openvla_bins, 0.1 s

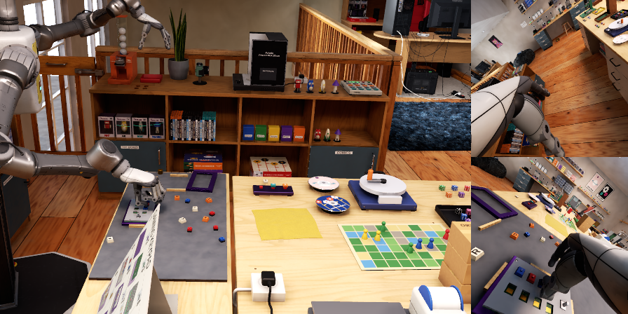R -278 157 1610, 15 92 37, 99 -13 -8, 10, tips 17 32 123, 18 69 124, 7 47 80, -10 43 71. L -359 -488 2151, -4 93 37, -93 10 -36, 104, tips 9 10 133, 25 -112 135, 6 -113 135, -11 -113 131. Base. Camera 804, 4 -93 -37

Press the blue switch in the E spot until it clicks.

127 128 128 128 128 128 26 128 129 127 128 128 128 128 128 128 128 128 128 127 128 128 128 128 128 255 128 128 128 128 128 128 128 128 128 128 128 128 128 128 128
